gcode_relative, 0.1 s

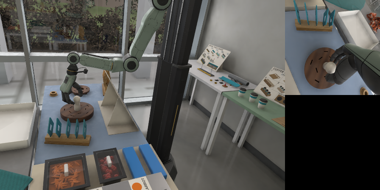R 535 -140 880, -43 -13 -90, 86 25 -44, 51, tips 19 21 148, 31 91 150, 9 91 149, -14 49 80. Base. Camera 815 974 1486, -52 -73 -44, -84 53 11

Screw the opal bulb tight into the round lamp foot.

G91 G1 X-0.3 Y0.4 Z-0.1 A-0.1 B0.0 C9.0 S50.7
